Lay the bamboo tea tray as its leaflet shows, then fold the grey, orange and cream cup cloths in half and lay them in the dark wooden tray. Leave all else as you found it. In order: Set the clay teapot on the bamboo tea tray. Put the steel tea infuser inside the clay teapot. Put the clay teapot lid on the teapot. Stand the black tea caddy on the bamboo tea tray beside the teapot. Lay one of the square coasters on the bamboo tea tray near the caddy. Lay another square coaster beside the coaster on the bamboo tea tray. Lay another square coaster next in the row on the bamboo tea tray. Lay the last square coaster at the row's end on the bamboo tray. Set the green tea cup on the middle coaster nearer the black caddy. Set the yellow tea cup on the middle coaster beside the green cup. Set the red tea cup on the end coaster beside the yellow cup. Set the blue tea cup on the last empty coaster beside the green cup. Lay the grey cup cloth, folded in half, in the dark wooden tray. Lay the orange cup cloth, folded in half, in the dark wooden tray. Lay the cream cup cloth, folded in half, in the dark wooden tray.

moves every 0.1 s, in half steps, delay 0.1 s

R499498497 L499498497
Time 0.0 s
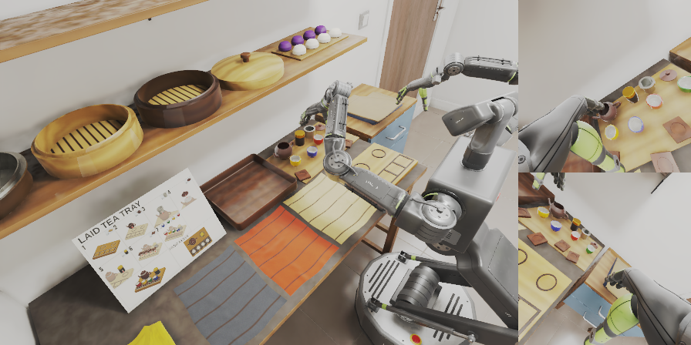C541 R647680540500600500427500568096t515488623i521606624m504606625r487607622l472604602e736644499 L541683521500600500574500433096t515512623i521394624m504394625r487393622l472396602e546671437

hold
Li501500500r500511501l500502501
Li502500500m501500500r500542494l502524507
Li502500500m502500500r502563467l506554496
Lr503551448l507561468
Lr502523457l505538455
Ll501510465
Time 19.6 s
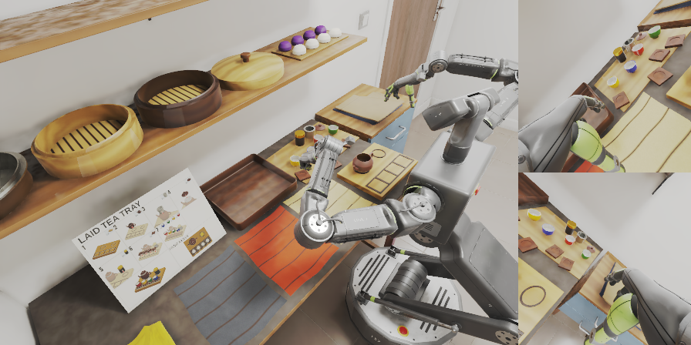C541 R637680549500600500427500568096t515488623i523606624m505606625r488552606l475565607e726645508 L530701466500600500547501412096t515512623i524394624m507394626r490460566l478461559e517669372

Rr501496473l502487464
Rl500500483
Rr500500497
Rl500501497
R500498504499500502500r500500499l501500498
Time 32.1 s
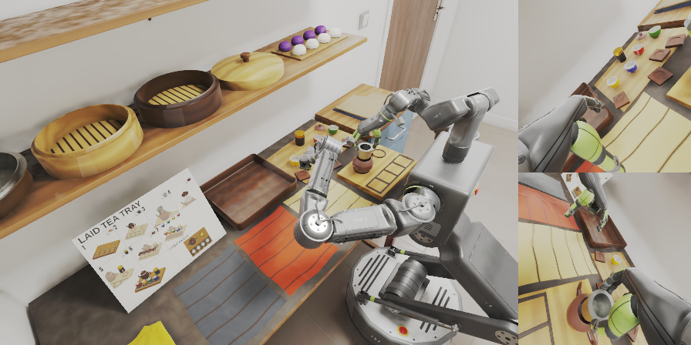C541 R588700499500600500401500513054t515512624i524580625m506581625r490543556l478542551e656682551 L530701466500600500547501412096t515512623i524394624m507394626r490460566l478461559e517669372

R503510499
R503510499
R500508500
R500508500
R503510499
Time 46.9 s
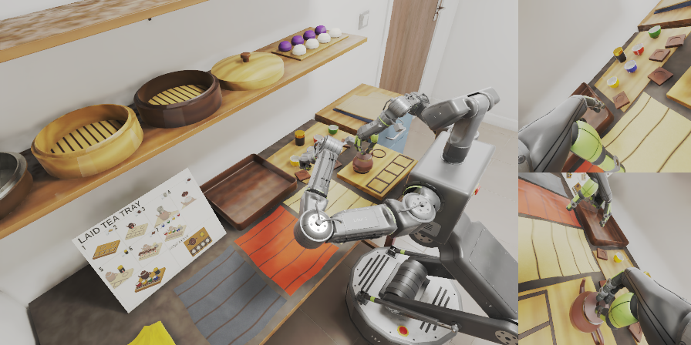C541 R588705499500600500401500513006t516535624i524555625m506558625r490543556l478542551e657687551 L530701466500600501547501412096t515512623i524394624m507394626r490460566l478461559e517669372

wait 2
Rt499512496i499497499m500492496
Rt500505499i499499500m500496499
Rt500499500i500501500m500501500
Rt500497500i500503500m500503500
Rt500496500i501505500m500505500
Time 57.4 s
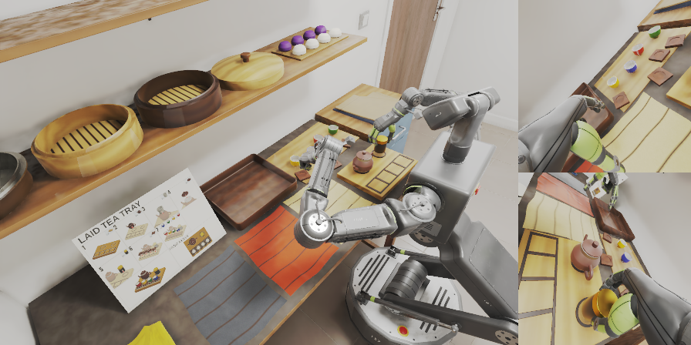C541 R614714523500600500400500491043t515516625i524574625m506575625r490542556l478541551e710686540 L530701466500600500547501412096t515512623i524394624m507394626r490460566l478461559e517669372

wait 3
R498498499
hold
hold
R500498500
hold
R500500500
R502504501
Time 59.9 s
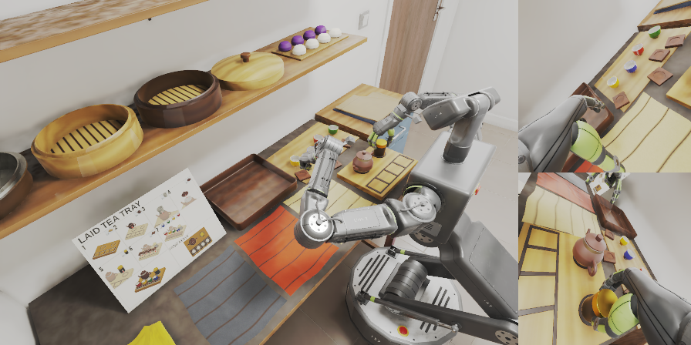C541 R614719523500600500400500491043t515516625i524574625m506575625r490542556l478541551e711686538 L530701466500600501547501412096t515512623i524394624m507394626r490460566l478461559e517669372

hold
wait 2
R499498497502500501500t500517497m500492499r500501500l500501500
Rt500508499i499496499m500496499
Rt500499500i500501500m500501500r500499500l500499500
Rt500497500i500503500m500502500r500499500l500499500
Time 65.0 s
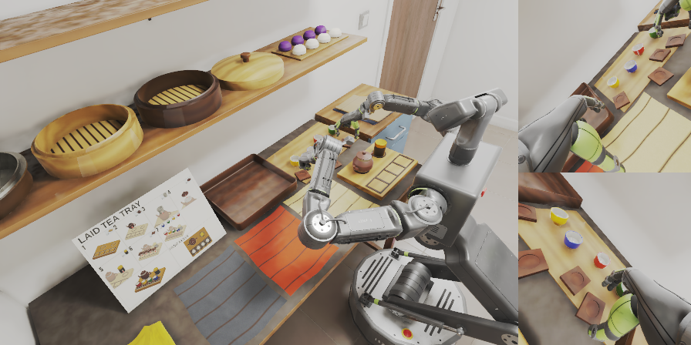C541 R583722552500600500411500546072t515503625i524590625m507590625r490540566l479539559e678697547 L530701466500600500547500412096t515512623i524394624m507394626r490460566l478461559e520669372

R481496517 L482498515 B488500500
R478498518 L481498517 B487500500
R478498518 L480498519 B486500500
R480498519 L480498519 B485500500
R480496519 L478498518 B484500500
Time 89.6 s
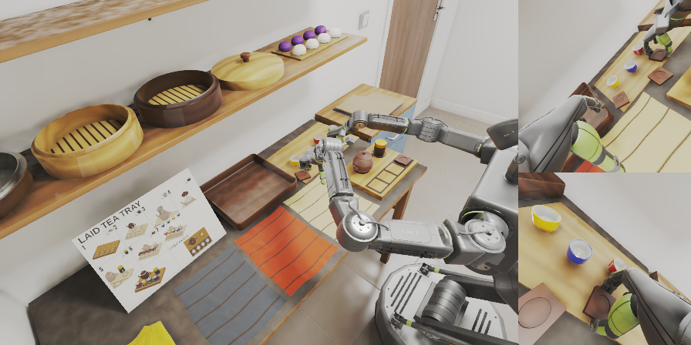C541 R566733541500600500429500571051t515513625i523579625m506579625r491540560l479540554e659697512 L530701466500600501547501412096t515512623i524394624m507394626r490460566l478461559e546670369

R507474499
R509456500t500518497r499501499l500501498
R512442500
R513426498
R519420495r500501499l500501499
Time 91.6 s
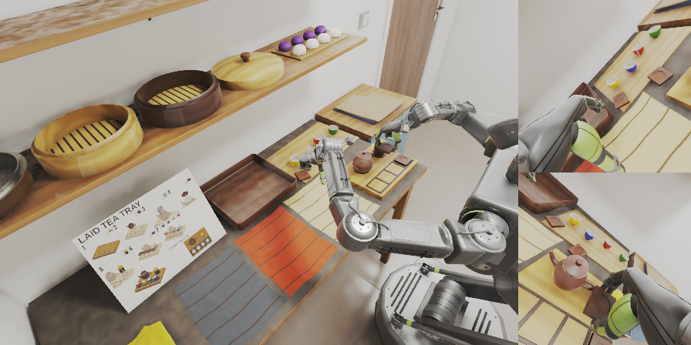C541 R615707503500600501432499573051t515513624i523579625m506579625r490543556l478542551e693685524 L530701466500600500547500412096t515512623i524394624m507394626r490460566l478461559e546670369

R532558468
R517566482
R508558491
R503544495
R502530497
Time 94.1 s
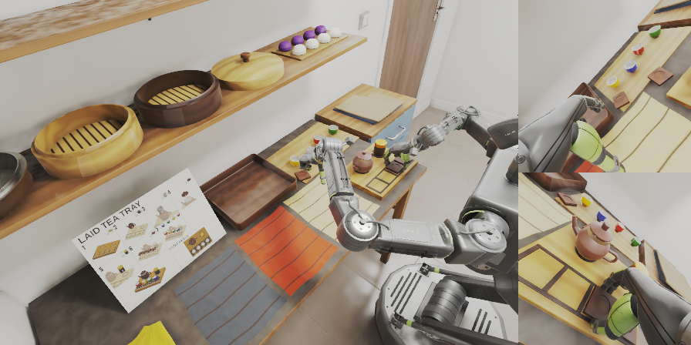C541 R623727495501600500433500574051t515513624i523579625m506579625r490543556l478542551e699692523 L530701466500600500547501412096t515512623i524394624m507394626r490460566l478461559e546669369

Rt500499500i500501500m500501500
Rt500498500i500503500m500502500
Rt500496500i500505500m500504500
Rt500495500i500506500m500508500r500498502l500499502
Rm500508500r500499504l500499503
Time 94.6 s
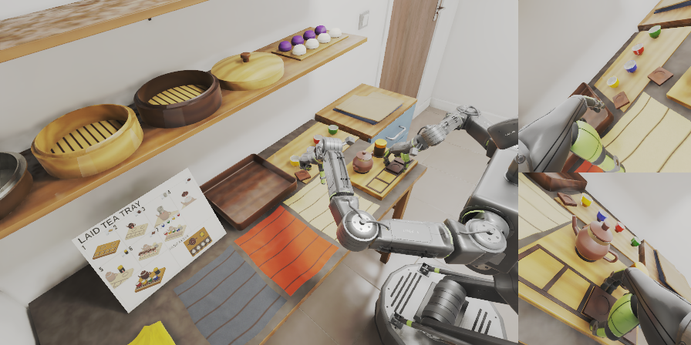C541 R623727495501600500433500574058t515509624i524583625m506581625r490543556l478542551e699692523 L530701466500600500547501412096t515512623i524394624m507394626r490460566l478461559e546669369

Rt500498500m500507500r500498507l501497504
Rm500501500l501498505
Rt500501500m500499500r500500504l500500503
Rm500498500r500500502l500500503
Rr500500502
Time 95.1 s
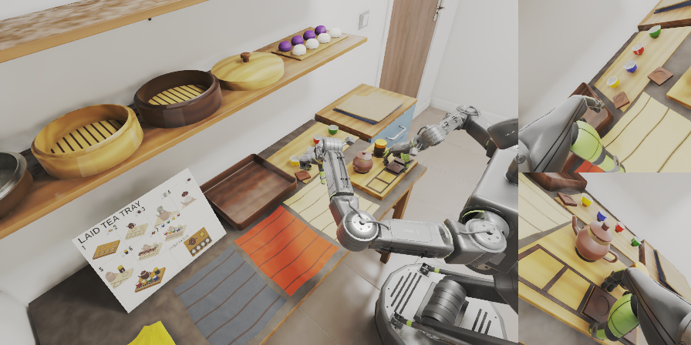C541 R623727495501600500433500574065t515507624i524586625m506587625r490541564l478540557e699692523 L530701466500600500547501412096t515512623i524394624m507394626r490460566l478461559e546669369

Rl500500502
Rt500499500i500501500m500501500r500500502l500500502
R501490498r500499501
R501478498i500501500
R500464500
R501450498
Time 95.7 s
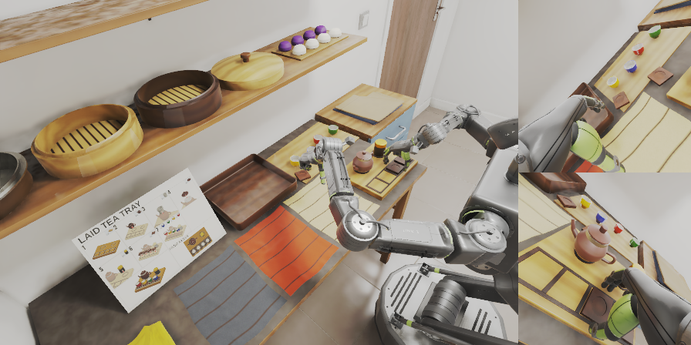C541 R623724495501600500433500574066t515506624i524587625m506588625r490540566l478539560e699691523 L530701466500600500547501412096t515512623i524394624m507394626r490460566l478461559e546669369

R500434500500498500500
R496420502e487454502
R487428511502492501500e497456501
R476448523502482501500e506476501
R465472533499476502500e505496498
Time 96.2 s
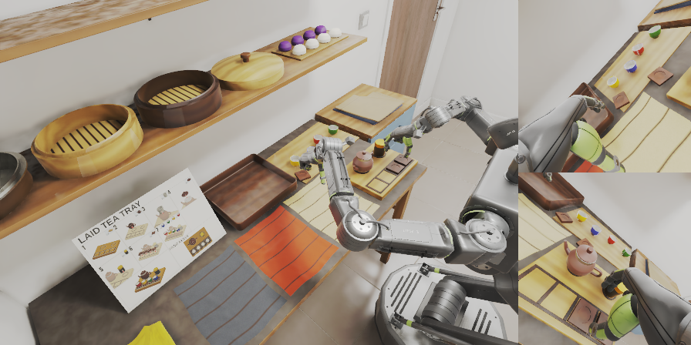C541 R620707497500600501429500570066t515506624i524587625m506588625r490540566l478539560e697681524 L530701466500600501547501412096t515512623i524394624m507394626r490460566l478461559e546669369

R458488538499472502500e503508499
R454496541502470501500e500510500
R453498542501470503500e495510502
R453498542501470503500e493510501
R453498542501468503500
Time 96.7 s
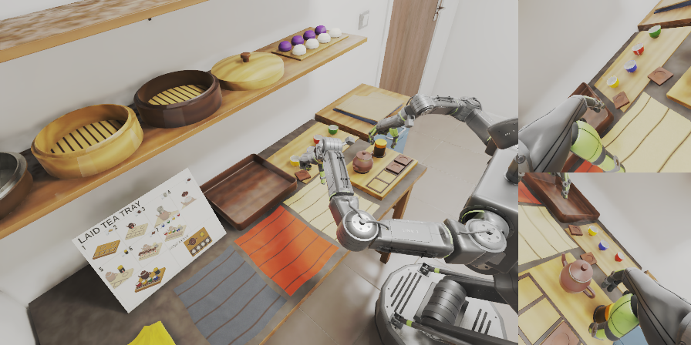C541 R608704508500600500413500549066t515506624i524587625m506588625r490540566l478539560e697682524 L530701466500600500547501412096t515512623i524394624m507394626r490460566l478461559e546669369

R453498542502470501500
R453500542502470501500
R451500541501470503500
R452498544501470503500
R454498541502470501500
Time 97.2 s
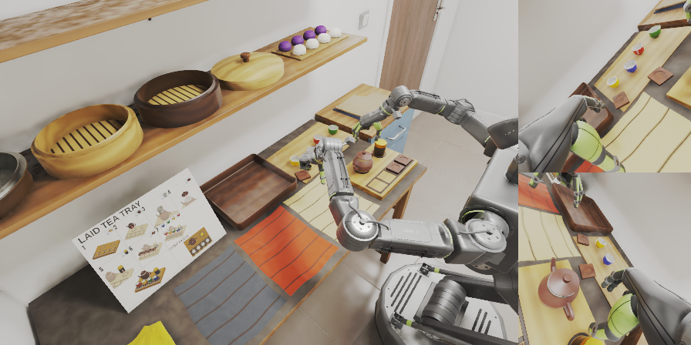C541 R595705520500600500402500521066t515506624i524587625m506588625r490540566l478539560e690684523 L530701466500600500547501412096t515512623i524394624m507394626r490460566l478461559e546669369

R453500533502470501500
R452502523502470501500
R454504513502470501500
R456508500502470501500
R459510488502470501500
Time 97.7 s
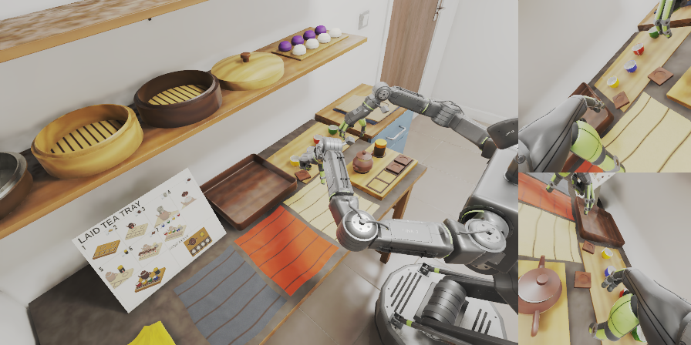C541 R581706527501600500400501492066t515506624i524587625m506588625r490540566l478539560e676685521 L530701466500600500547501412096t515512623i524394624m507394626r490460566l478461559e546669369

R457512478502470501500
R457514471502470501500
R457516466502470501500
R458518465501470503500
R463520468499472502500
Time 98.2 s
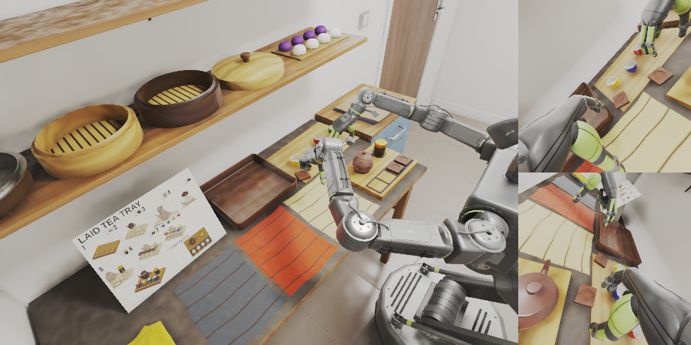C541 R569711520500600500407500463066t515506624i524587625m506588625r490540566l478539560e661685515 L530701466500600500547501412096t515512623i524394624m507394626r490460566l478461559e546669369

R469524473500472500500
R477530480502480501500
R484540484502490501500e483512486
R493542492e494516494
R499534497e499518497
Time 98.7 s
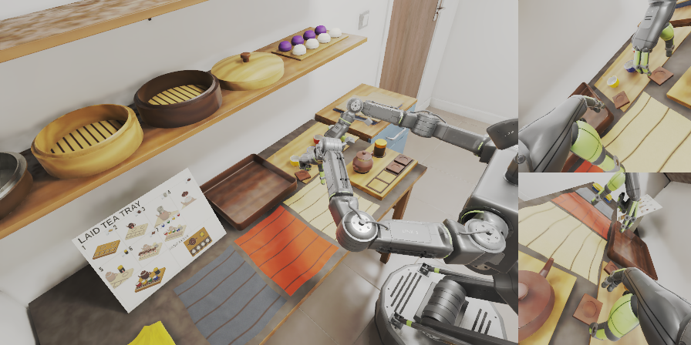C541 R562720514500600500415500447066t515506624i524587625m506588625r490540566l478539560e651687508 L530701466500600501547501412096t515512623i524394624m507394626r490460566l478461559e546669369

R503520499e500512500
hold
R503498499
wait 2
R503504499
R504514498
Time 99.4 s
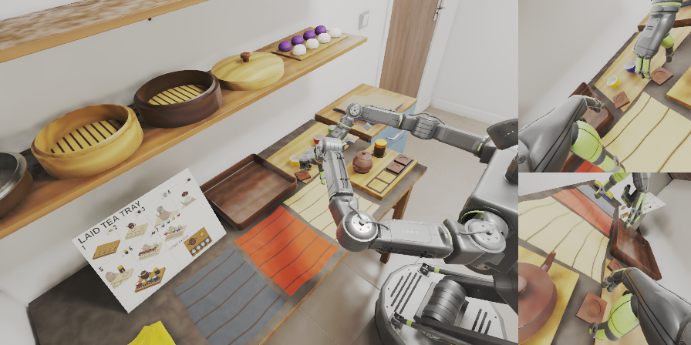C541 R562724514500600500415500447066t515506624i524587625m506588625r490540566l478539560e651689508 L530701466500600501547501412096t515512623i524394624m507394626r490460566l478461559e546669369

R505524496
R505530496
R504530498
R503526499
R503516499
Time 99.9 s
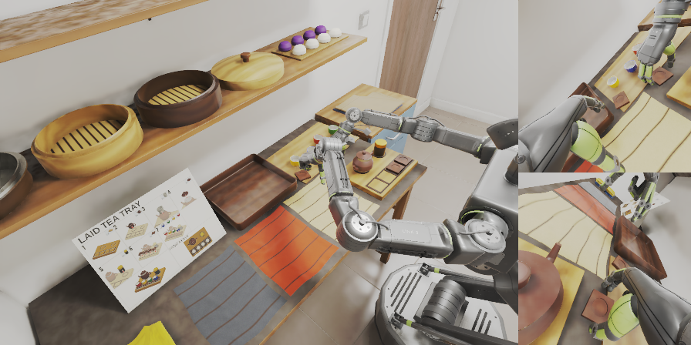C541 R562731514500600500415500447066t515506624i524587625m506588625r490540566l478539560e652694508 L530701466500600501547501412096t515512623i524394624m507394626r490460566l478461559e546669369

hold
hold
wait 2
R503502499
R503504499
R503504499
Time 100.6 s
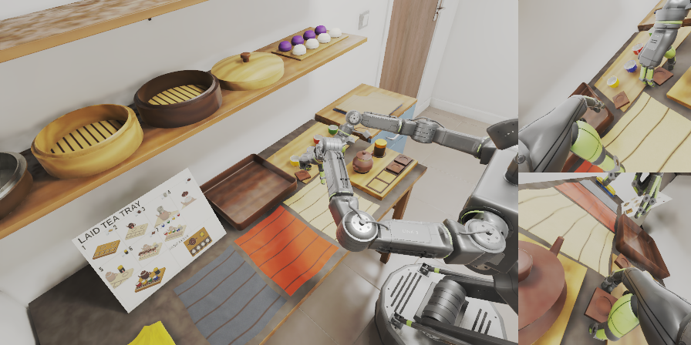C541 R562734514500600500415500447066t515506624i524587625m506588625r490540566l478539560e652695508 L530701466500600501547501412096t515512623i524394624m507394626r490460566l478461559e546669369

hold
hold
Rt500502500i500499500m500499500
Rt500506500i500495500m500495500
hold
Rt500505500i500495500m500495500
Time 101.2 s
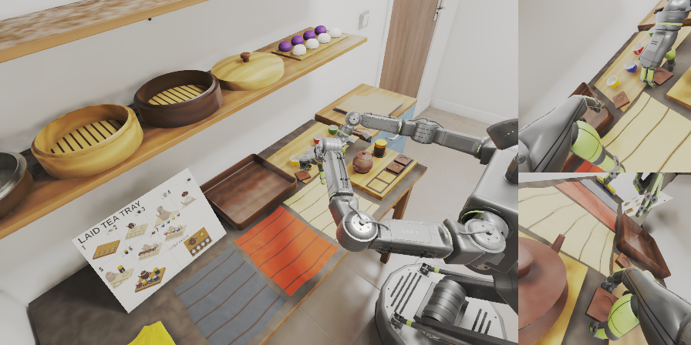C541 R562734514500600500415500447060t515510624i524584625m506585625r490540566l478539560e652696508 L530701466500600501547501412096t515512623i524394624m507394626r490460566l478461559e546669369

Rt500504500i500495500m500495500
Rt500504500i500495500m500495500
Rt500499500i499500500m500499500
Rt500507500i500498500m500498500l501500499
Rt501514499i500495500m500495499r500500497l501500497
Rt501519497i500492499m500492498
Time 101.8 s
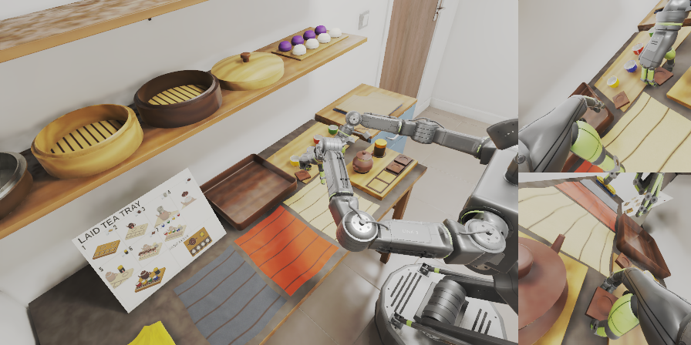C541 R562734514500600500415500447053t515513624i524581625m506581626r490540566l479539559e652696508 L530701466500600501547501412096t515512623i524394624m507394626r490460566l478461559e546669369

Rt501517498i499491499r500500497l501500497
Rt501518498i499489499m500490498r500500497l501500497
Rt501518497
R503498499i499490499r500500497l500500498
Rr500500497l500500498
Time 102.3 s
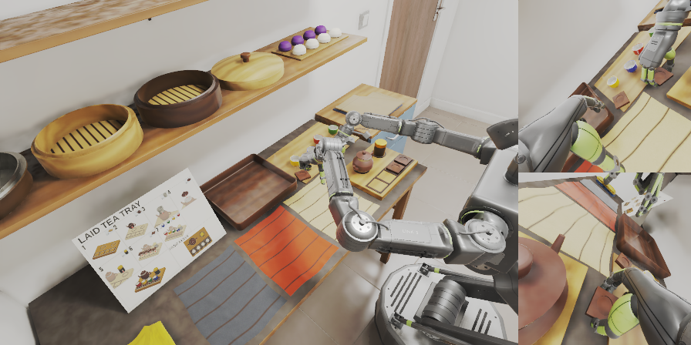C541 R562734514500600500415500447051t515514624i524580626m506580625r491540561l480539555e652696508 L530701466500600501547501412096t515512623i524394624m507394626r490460566l478461559e546669369

hold
R502490501
R502478501r499501499l500501499
R503462499
R504446498
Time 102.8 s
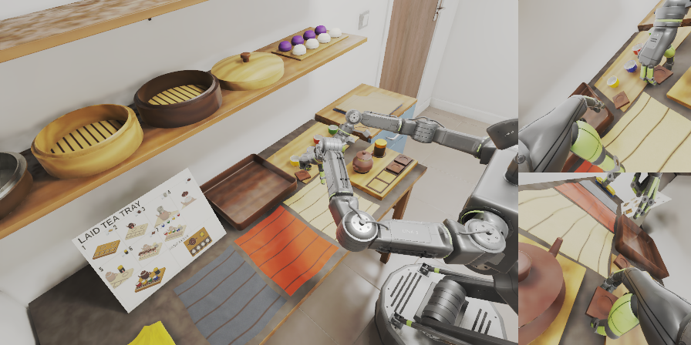C541 R562732514500600500415500447051t515514624i524580626m506580625r490540558l479540553e652695508 L530701466500600500547501412096t515512623i524394624m507394626r490460566l478461559e546669369

R503430499r500501499l500501499
R503418499
R511422504500506500500e504458505
R525436512500514500500r500501499l500501499e521466519
R537454523498522499500
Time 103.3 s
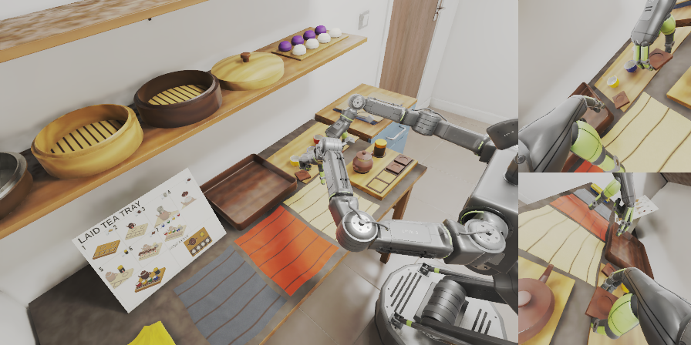C541 R563713515500600501413500450051t515514624i524580626m506580625r490541557l478541551e652685509 L530701465500600501547501412096t515512623i524394624m507394626r490460566l478461559e546669369

R543470529498526499500
R548480532500530500500r499502499
R549482530500530500500
R551484527500530500500
R549484523500530500500
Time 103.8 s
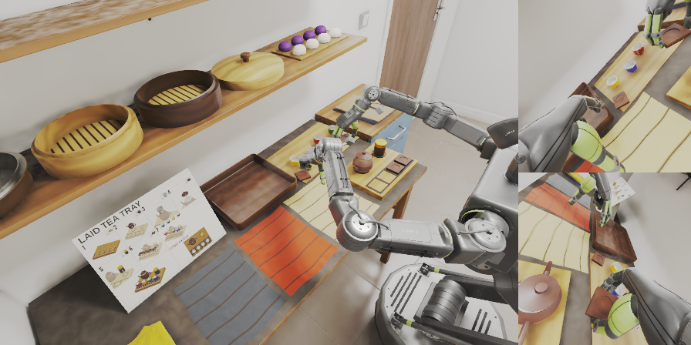C541 R575706523500600500403500475051t515514624i524580626m506580625r490543555l478542551e666684517 L530701466500600500547501412096t515512623i524394624m507394626r490460566l478461559e546669369

R549486514498530499500
R548488504497530501500
R548492493497530501500
R547494483496530500500
R545496473494530499500e548496509
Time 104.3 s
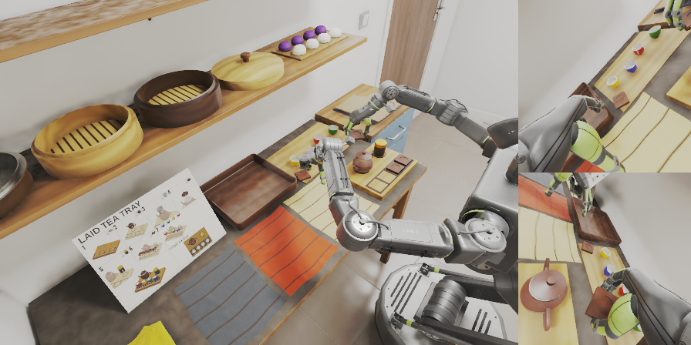C541 R588703525499600499400499504051t515514624i524580626m506580625r490543555l478542551e681684522 L530701466500600500547501412096t515512623i524394624m507394626r490460566l478461559e546669369

R546496464494530499500e549492507
R546496459494530499500
R545498457494530499500
R545498457494532499500
R545498457494532499500
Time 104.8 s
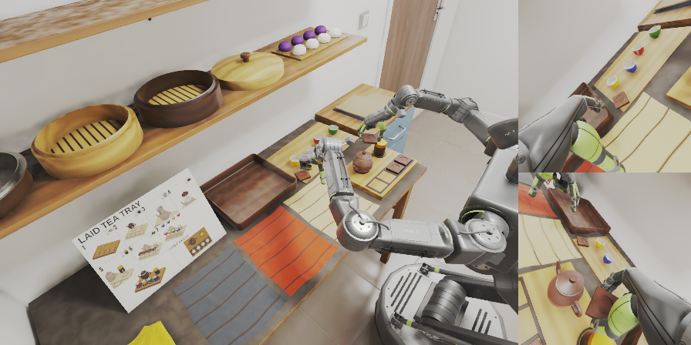C541 R601703514498600494405500533051t515514624i524580626m506580625r490543555l478542551e694683524 L530701466500600500547501412096t515512623i524394624m507394626r490460566l478461559e546669369

R545498457496530500500
R545500457496530500500
R544500458493530501500
R543500457493530501500
R537502459494530499500
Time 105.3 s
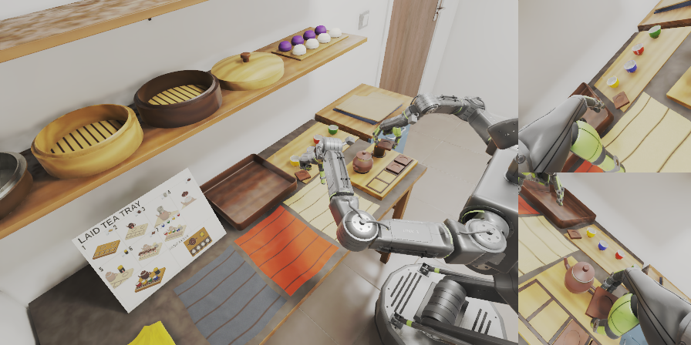C541 R612703503494599491419501559051t515514624i524580626m506580625r490543555l478542551e701682524 L530701466500600500547501412096t515512623i524394624m507394626r490460566l478461559e546669369

R530504459494530499500
R511516451497524498500
R492530440498512499500
R477542439498504499500
R466550446
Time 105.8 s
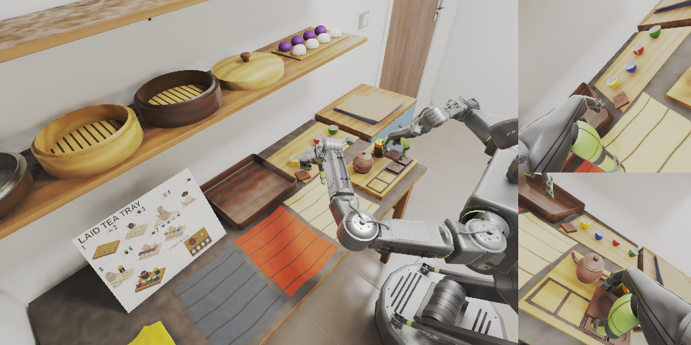C541 R615708489492599489433503574051t515514624i524580626m506580625r490543555l478542551e695682524 L530701466500600500547501412096t515512623i524394624m507394626r490460566l478461559e546669369

R469556462e453522494
R481556480
R492548493
R498536499
R500520500
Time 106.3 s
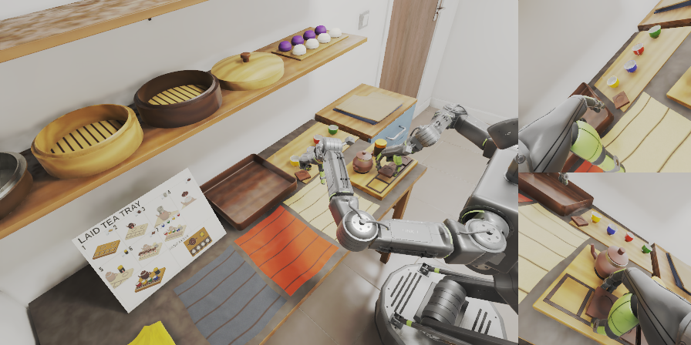C541 R609723483493599488433504574051t515514624i524580626m506580625r490543555l478542551e684688522 L530701466500600500547501412096t515512623i524394624m507394626r490460566l478461559e546669369

R503508499
hold
hold
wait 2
R503502499
R503506499500502500500
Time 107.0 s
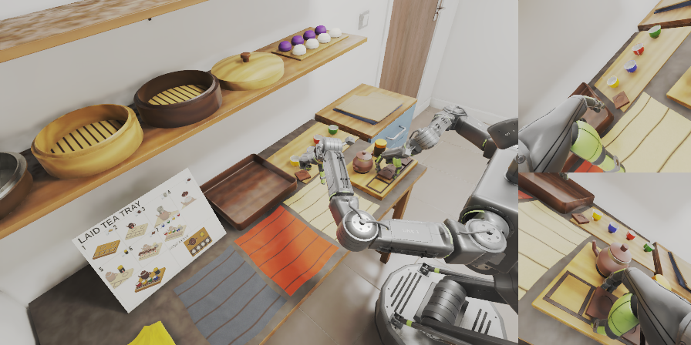C541 R609725483492599489433503574051t515514624i524580626m506580625r490543555l478542551e685690522 L530701466500600500547501412096t515512623i524394624m507394626r490460566l478461559e546669369

R503506499
R501506498
R501506498
R501498498
hold
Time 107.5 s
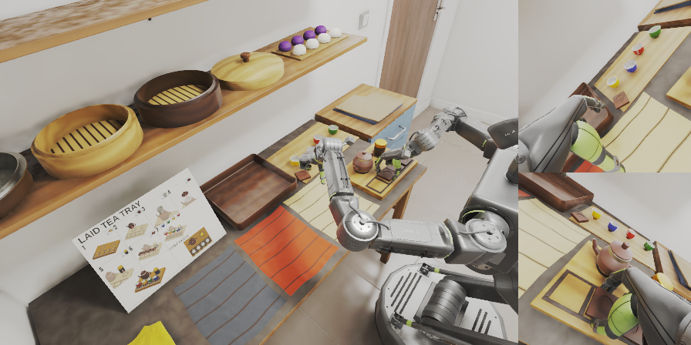C541 R609727483492599489434503575051t515514624i524580626m506580625r490543555l478542551e685691522 L530701466500600501547501412096t515512623i524394624m507394626r490460566l478461559e546669369

hold
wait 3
Rt500517498i500491499m499492499
Rt500508499i500496499m500496499
Rt500499500i500501500m500501500
Rt500498500i500503500m500502500
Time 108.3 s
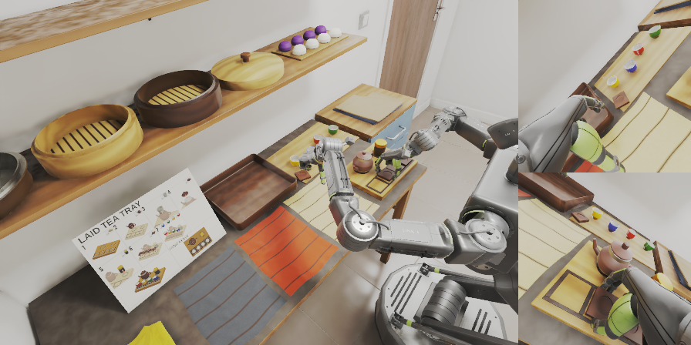C541 R609726483492599489433503575052t515513624i524580625m506580625r490543555l478542551e685691522 L530701466500600500547501412096t515512623i524394624m507394626r490460566l478461559e546669369

Rt500496500i500505500m500504500
Rt500495500i500505500m500506500r500498502l500499502
Rt500496500i500503500m500506500r500499504l500499503
Rt500499500m500505500r500498507l501498506
Rm500501500l501499504
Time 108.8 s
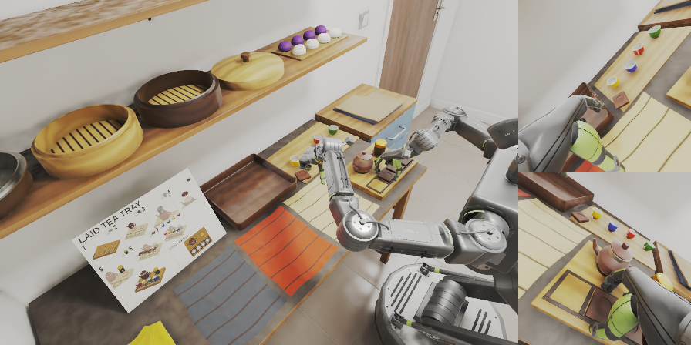C541 R609726483492599489433503575063t515507624i524585625m506587625r490542558l478541553e685691522 L530701466500600500547501412096t515512623i524394624m507394626r490460566l478461559e546669369

Rm500499500r500500503l500500502
Rm500498500r500500502l500500502
Rr500500502
hold
Rr500500502l501500501 Lt500499501i500501501m500501500
R503490499503500499500 L502498501t500488501i500516501m500512499
R505480498504498498500 L502500505i500515501m500512500
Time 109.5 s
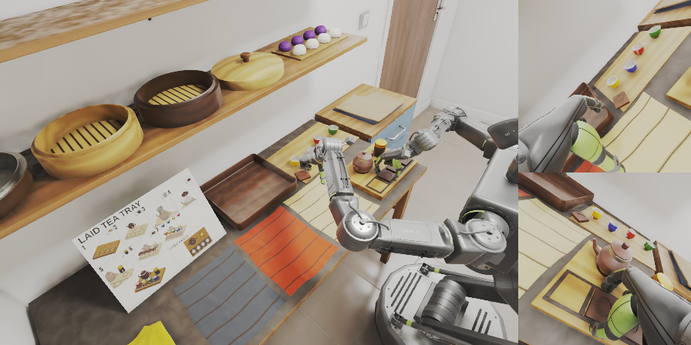C541 R609726483492599489433504575062t515508624i524585625m506586625r490541565l478540558e685691522 L530701466500600500547501412096t515512623i524394624m507394626r490460566l478461559e546669369

R505466498506498497500r500499501l500499501 L499504511500502500500t500486501i500511500m500512500
R507452499509498496500t500499500i500501500m500501500 L499506513t500495501i500498500m500502501
R510440506511498493500t500496500i500504500m500504500e488448500 L498506515500502500500t500487501i500503501m500506500r500500499l501500499e501502510
R517430514514496492500e500438500 L498508520500504500500t500497500i500502500m500501500r500500501l500500501e502502522
R525434533510488494500 L498508524500504500500t500489500i500507500m500506500r500500499l500500499e502506524
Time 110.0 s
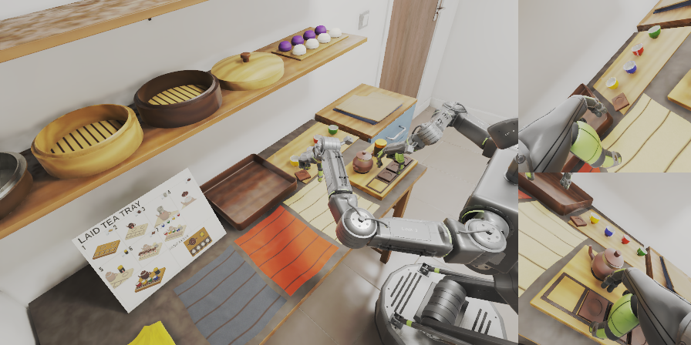C541 R611716483497600495432501574065t515507624i524587625m506587625r490540566l478539559e682683522 L530702469500600500546500411073t515495625i524408626m507407626r490460565l479461559e546669372

R533448555504478498500 L499510527500504500500t501483498i500510499m500509499r500500497l500500497
R522464575502476501500 L500512532t500499500i500499500m500502500r500500501l501500500
R499478582502480501500 L498514536500504500500t500510500i500496500m500498500r500500502
R471490580500484500500 L494516538500506500500t499514500r500500502l500500502
R450498573500490500500 L492518539502506501500l500500501
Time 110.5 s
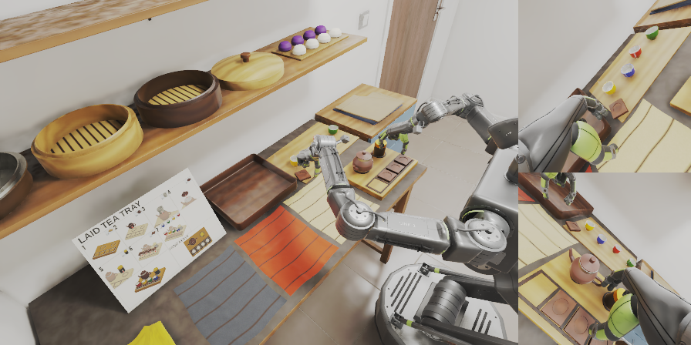C541 R616704500500600500421500561070t515504624i524589625m506589625r490540566l478539559e698679524 L529706477500600500542500409060t515487625i524413626m507413625r490460566l479461558e547671380

R438502568502492501500 L492518539502506501500
R435502566502494501500 L494520538500506500500
R435502566502494501500e463500497 L495520536500504500500
R435502566501494503500e456498496 L495520534502504501500
R435500566501494503500e453500494 L495520529
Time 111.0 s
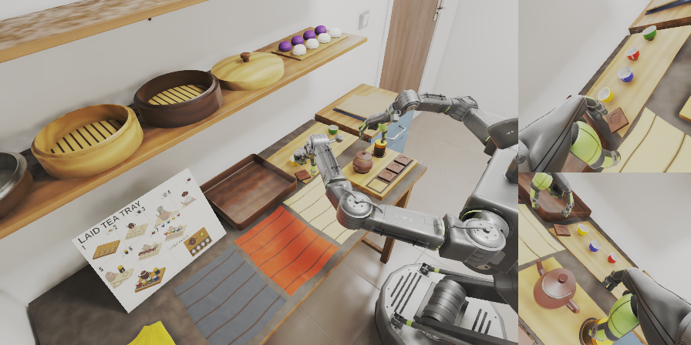C541 R600705520501600499416501554070t515504624i524589625m506590625r490540566l478539559e692681523 L527712488500600500537500407068t515495624i524411626m507411625r490460566l479461559e550675392

R435502566503494502500 L494516527
R438504564503494502500 L493518521500500500500
R440500560502494501500 L495514518
R447500553502494501500 L498516512
R455500543 L497514510
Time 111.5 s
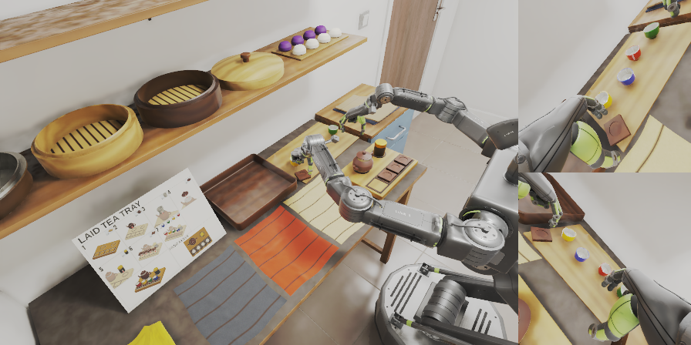C541 R583706539500600499413501549070t515504624i524589625m506590625r490540566l478539559e678681521 L525718496500600500536500407068t515495624i524411626m507411625r490460566l479461559e554678400

R463498532502496501500 L498508508
R474498522 L499506506
R486498513
L502500501
hold
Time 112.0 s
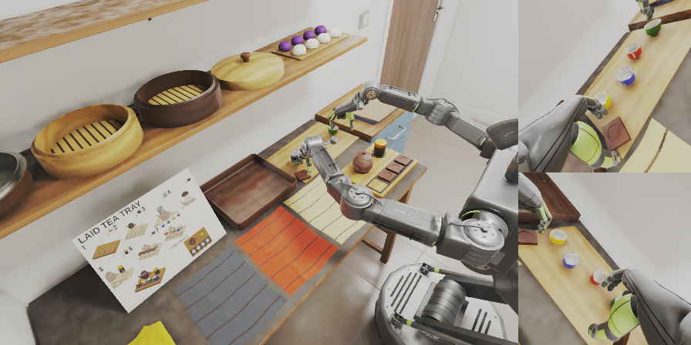C541 R575707548501600499411501546070t515504624i524589625m506590625r490540566l478539559e667680518 L524721498500600500536500407068t515495624i524411626m507411625r490460566l479461559e555680403

hold
hold
hold
L500498496
R500498496 L501496494
hold
